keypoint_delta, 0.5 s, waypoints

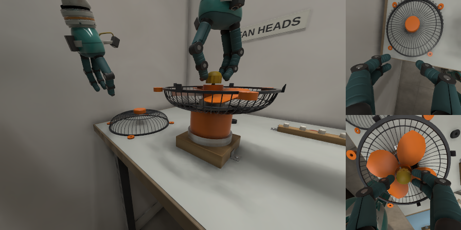R 91 -20 270, 0 100 2, 91 -1 41, 36, tips 0 -28 146, 12 26 147, -12 26 147. L -207 17 361, 2 95 31, 77 18 -61, 53, tips 0 35 145, 12 -35 147, -12 -34 146. Base. Head 15 16. Camera 164, 0 27 96, 100 0 0

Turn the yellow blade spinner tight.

R503501500544499461450499536t500499499i500502500m500503499 L500500500503501497496500502t500500500i500499500m500499500 B500500500
